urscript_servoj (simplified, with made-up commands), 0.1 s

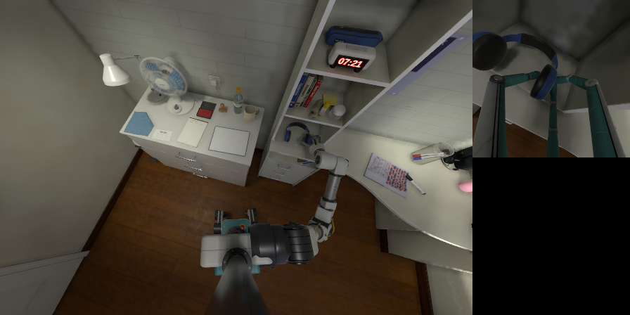R joints 6 36 30 111 -143 72 -89, 616 -513 97, 77 -17 -62, -22 -98 0, 21, tips 0 -32 199, 8 7 196, -3 8 196. Torso joints 265. Base. Camera 131 -12 1014, 38 -1 -93, -4 -100 -1
servoj([0.1068, 0.6353, 0.5255, 1.9411, -2.4880, 1.2644, -1.5491])
rq_move(224)
set_thumb([0.000, -0.032, 0.199])
set_index([0.008, 0.007, 0.196])
set_middle([-0.003, 0.008, 0.196])
set_torso([0.265])
set_base([0.000, 0.000, 0.0000])

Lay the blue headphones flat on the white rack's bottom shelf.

servoj([0.2072, 0.6377, 0.4493, 1.8195, -2.5152, 1.2165, -1.5735])
rq_move(230)
set_thumb([0.000, 0.008, 0.185])
set_index([0.001, -0.017, 0.189])
set_middle([-0.004, -0.019, 0.189])
